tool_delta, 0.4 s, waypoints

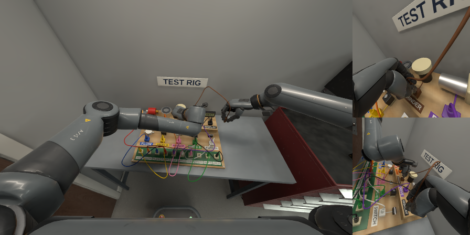R 255 451 390, -21 97 -9, -76 -11 64, 3, tips 17 36 123, 24 57 124, 6 54 125, -14 43 56. L 27 541 482, 5 95 30, 78 14 -61, 2, tips 16 -36 123, 24 -53 125, 6 -57 124, -14 -43 56. Base. Head 0 49. Camera 642, 0 75 66, 100 0 0

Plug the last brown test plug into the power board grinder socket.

R500500500500500500497t501515495i499492497m500492496r500500500 L497501506500500500498t503478491i499512495m500512494r500501500 B500500500
